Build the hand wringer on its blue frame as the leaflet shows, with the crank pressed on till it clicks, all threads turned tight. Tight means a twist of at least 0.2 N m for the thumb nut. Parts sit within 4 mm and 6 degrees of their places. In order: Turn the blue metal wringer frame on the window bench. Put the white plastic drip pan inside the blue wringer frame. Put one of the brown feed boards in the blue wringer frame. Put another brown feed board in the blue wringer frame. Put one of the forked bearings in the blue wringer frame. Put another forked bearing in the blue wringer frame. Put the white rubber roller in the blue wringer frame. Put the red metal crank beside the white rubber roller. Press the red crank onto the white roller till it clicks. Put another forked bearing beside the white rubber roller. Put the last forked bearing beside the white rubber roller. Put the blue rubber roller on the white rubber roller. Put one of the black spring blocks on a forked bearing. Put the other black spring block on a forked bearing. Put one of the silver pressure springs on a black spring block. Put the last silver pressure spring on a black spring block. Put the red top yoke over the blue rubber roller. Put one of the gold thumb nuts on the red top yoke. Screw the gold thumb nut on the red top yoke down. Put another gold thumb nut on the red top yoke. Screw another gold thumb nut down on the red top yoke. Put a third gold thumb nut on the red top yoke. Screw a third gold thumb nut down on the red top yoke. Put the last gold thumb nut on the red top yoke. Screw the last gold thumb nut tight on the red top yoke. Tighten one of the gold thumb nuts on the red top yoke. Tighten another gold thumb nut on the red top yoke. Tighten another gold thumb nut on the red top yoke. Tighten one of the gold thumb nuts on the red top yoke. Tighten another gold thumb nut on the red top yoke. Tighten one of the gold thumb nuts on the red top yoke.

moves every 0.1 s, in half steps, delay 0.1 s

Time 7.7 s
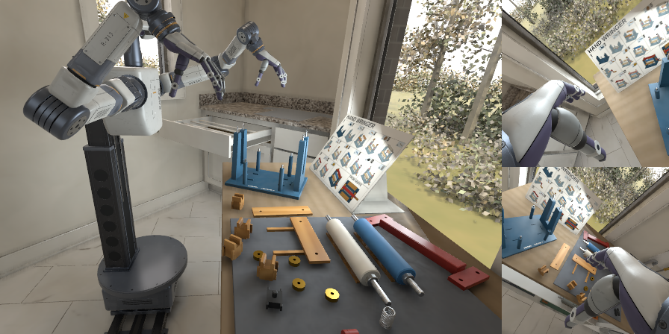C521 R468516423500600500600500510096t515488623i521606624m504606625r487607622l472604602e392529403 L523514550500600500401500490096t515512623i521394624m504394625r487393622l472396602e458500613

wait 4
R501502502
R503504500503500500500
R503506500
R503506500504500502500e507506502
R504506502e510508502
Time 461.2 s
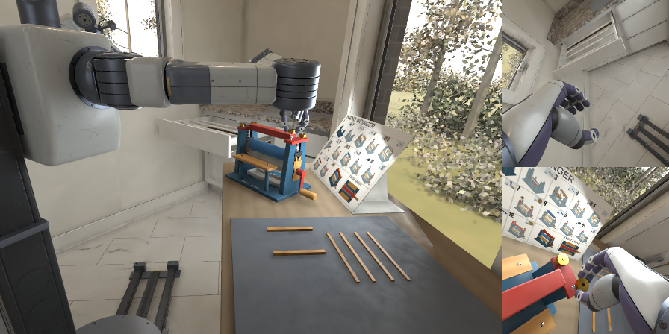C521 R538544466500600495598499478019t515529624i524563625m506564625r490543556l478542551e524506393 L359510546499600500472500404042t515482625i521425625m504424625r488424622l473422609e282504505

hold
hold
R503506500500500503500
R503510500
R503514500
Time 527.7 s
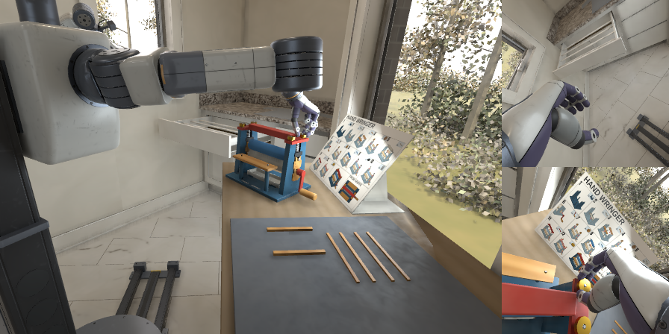C521 R549551478500600499592500539019t512529624i524560624m507566624r490543556l478542551e523498385 L358510546500600500472500404042t515482625i521425625m504424625r488424622l473422609e282503505

R505500496t500496499i500505500m500505500
Rt501493500i500510501m500507501r500499504l500498504
Rt502493500i500512501m500504500r500499503l500499503
Rt502496501i500507501m499502500r500498507l501498506
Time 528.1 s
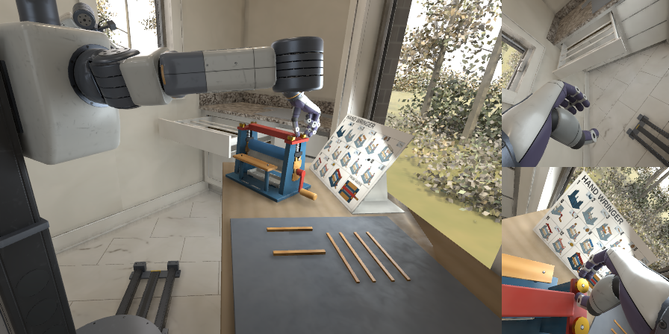C521 R550551477500600499592500538034t513522624i524570625m507572625r490542558l478541553e523498385 L359510546500600500472500404042t515482625i521425625m504424625r488424622l473422609e282503505

Rr500499504l501500503
Rl500500503
Rt502500500r500500502l500500502
Rr500500502
Rr500500502
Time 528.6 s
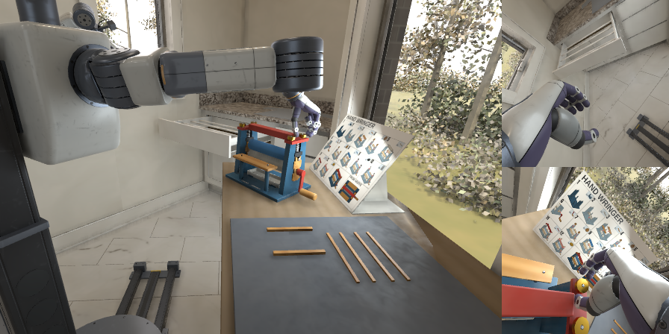C521 R550551477500600499592500538036t514521624i524572625m506572625r490541564l478540558e523498385 L358510546500600500472500404042t515482625i521425625m504424625r488424622l473422609e282503505

Rt502500501r500500502l501500501
R498500501500480500500
R498500501500446500500e497504461
R500500500500416500500l500499501
R502500499501404502500
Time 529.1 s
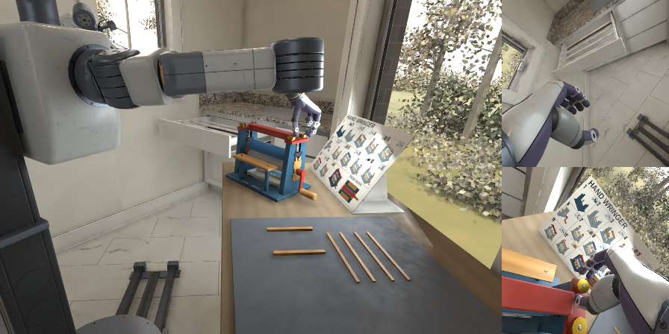C521 R549551478500600499582501557036t516521625i524572625m506572625r490541566l479540559e523499380 L358510546500600500472500404042t515482625i521425625m504424625r488424622l473422609e282503505

R502500499501402502500t499500499
R502500499501404502500
R503498500502406499500
R503498500502406499500
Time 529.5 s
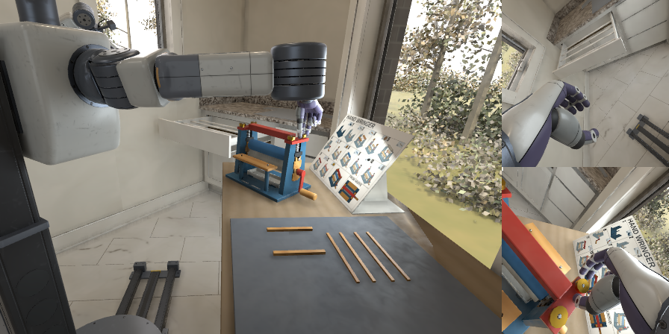C521 R549551477500600498533501594036t515522624i524572625m506572625r490541566l478539560e523502376 L358510546500600500472500404042t515482625i521425625m504424625r488424622l473422609e282503505

R500500500500404500500e505498537
R500500500501402502500
R500498503501412502500
R498500501501442502500
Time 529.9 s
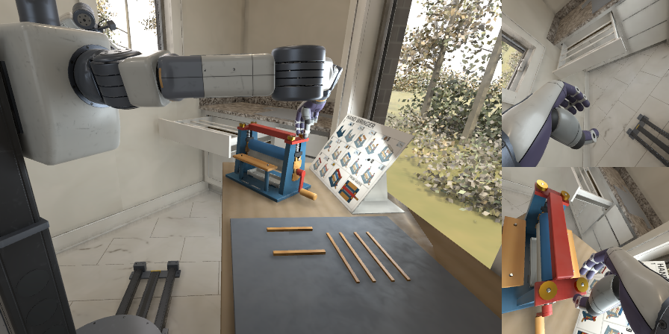C521 R550551477500600499472501596036t515521624i524572625m506572625r490541566l478539560e524502384 L358510546500600500472500404042t515482625i521425625m504424625r488424622l473422609e282503505

hold
hold
hold
R500500500
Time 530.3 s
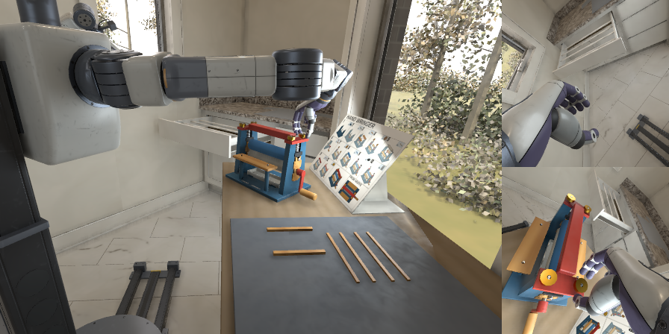C521 R550551477500600499456500590036t515521624i524572625m506572625r490541566l478539560e524502387 L358510546500600500472500404042t515482625i521425625m504424625r488424622l473422609e282503505

hold
hold
R501502502
hold
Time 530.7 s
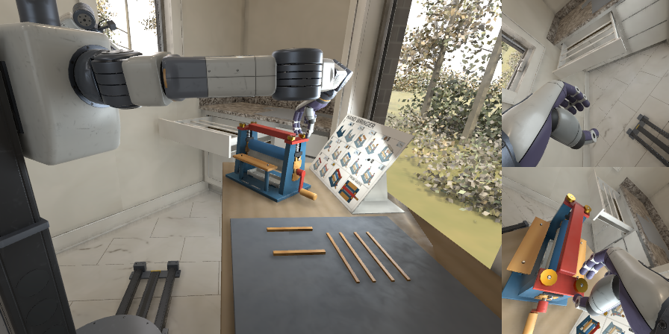C521 R550551478500600499456501590036t515521624i524572625m506572625r490541566l478539560e524502387 L358510546500600500472500404042t515482625i521425625m504424625r488424622l473422609e282503505

hold
hold
R499500498t500507500i500493500m500493500
R496498495t500511500i500489500m500489500
R496498495t500510500i500490500m500490500
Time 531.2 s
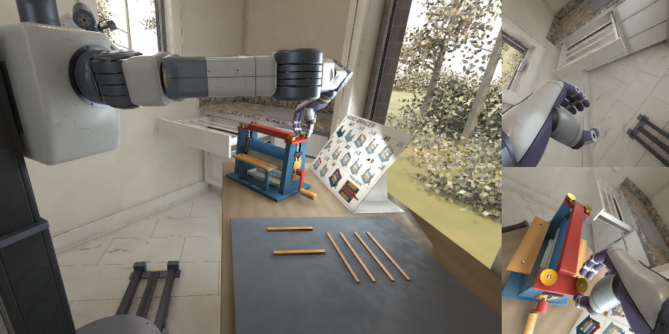C521 R549551477500600499456501590025t515526624i524566625m506566625r490541566l478539560e524502387 L358510546500600500472500404042t515482625i521425625m504424625r488424622l473422609e282503505

Rt501505498i499499499m500499499l500500499
Rt502515495i499496498m500497497r500500497l501500498
Rt504526490i498491496m500491495l501500497
Rt504527490i498489496m500489495r500500497
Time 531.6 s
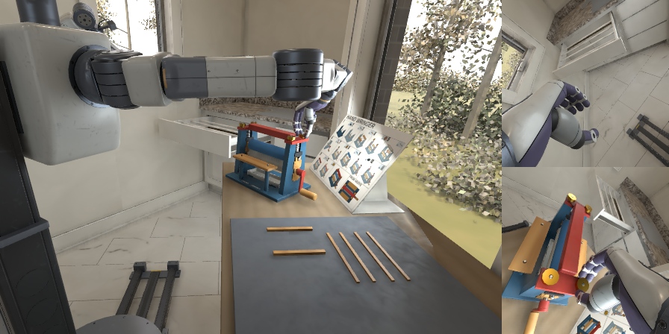C521 R550551477500600499456501590019t515530623i523564624m506564624r490540564l479539558e524502386 L359510546499600500472500404042t515482625i521425625m504424625r488424622l473422609e282503505

Rt504528489i498486496m500487495r500500497l501501497
Rm499486495
R497498503502502499500r500500497l501501498
R497498503502514499500r500500497l500500498
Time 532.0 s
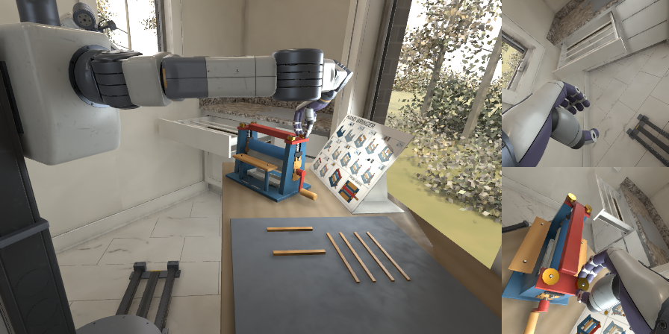C521 R549551477500600499456501590017t515530624i524562625m505562624r490540561l479540555e524502386 L359510546499600500472500404042t515482625i521425625m504424625r488424622l473422609e282503505

R497498503500530500500t504529488m500488495l500500498
R497498503500540500500r500501497l500500498
R500498503500542500500
R500498503502542499500
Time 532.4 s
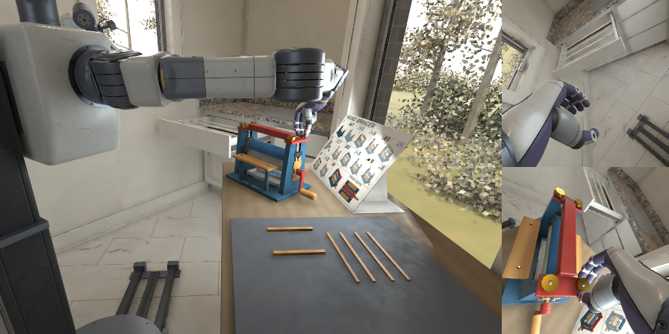C521 R549551477500600499477501597017t511531623i524562625m505563624r490541557l479540552e523502381 L359510546500600500472500404042t515482625i521425625m504424625r488424622l473422609e282503505

R501498504502542499500t508529488r499501499l500501499
R500498503500542500500e495492475
R500498503500542500500t511529488r500501499
R500498503500544500500
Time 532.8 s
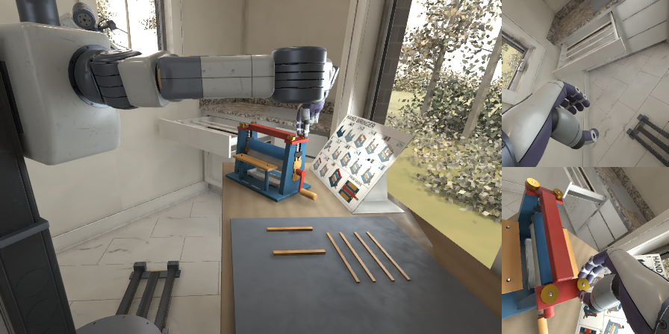C521 R549551477500600499503501600016t509531623i524562625m505562624r490542556l478541551e523501377 L359510546500600500472500404042t515482625i521425625m504424625r488424622l473422609e282503505

R500498503502544499500
R500498503500542500500t514529488r500501499l500501499
R498498504500540500500
R495498504500528500500t515528489i497487495m500490495
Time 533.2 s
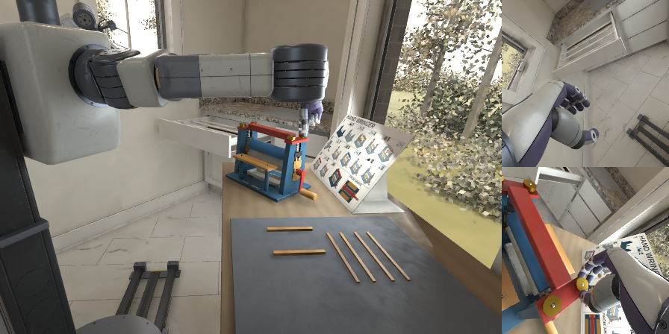C521 R550551477500600500530500595014t508532623i524562625m505560623r490543556l478542551e522501375 L359510546499600500472500404042t515482625i521425625m504424625r488424622l473422609e282503505

hold
Rt517528489i497486495
Rt518528488
hold
R495498504500506500500t519529488i497486494
R495498504500516500500
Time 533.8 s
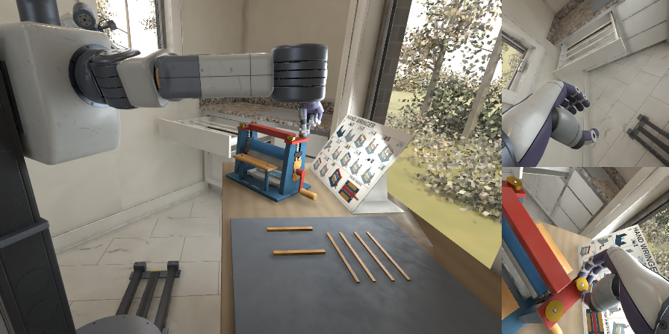C521 R550551477501600500535500594014t507532622i524562625m505560623r490543555l478542550e522501374 L359510546499600500472500404042t515482625i521425625m504424625r488424622l473422609e282503505

R495498504500526500500t520529487i496485494m500492496
R495498504499530498500
R495498504499524498500t521529487
R497498505498514501500
